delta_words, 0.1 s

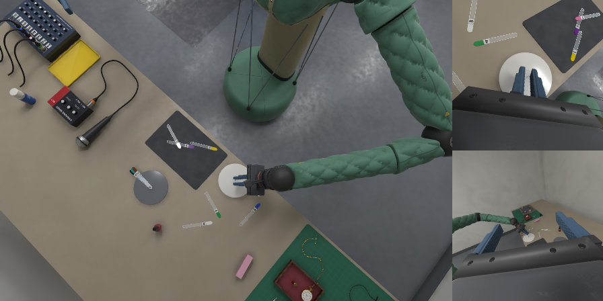R -317 532 477, 50 7 -86, -86 3 -50, 110. L 50 1011 78, -67 74 2, 2 -1 100, 12. Camera 1071, 1 98 19, 100 -1 0

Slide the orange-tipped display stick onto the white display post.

R near 1 L right 3 down 9 away 6 tipaway 0 close 12
